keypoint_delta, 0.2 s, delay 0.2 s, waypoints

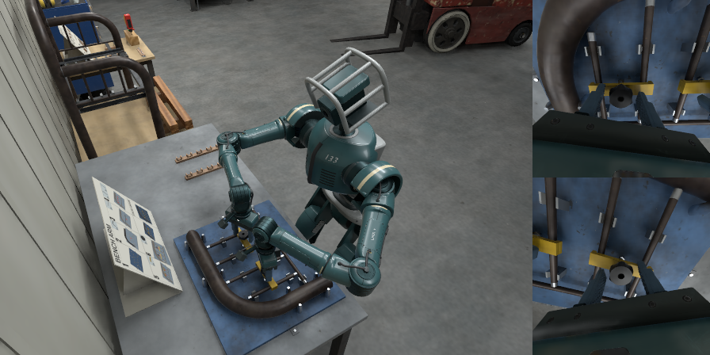R -96 1026 832, 0 100 -1, -86 1 51, 56. L -13 1026 684, 0 100 0, -25 0 97, 56. Base. Camera 1100, -1 67 75, 100 1 0

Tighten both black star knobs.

R501500500455500524541500474 L501499500511499452486500548 B500500499
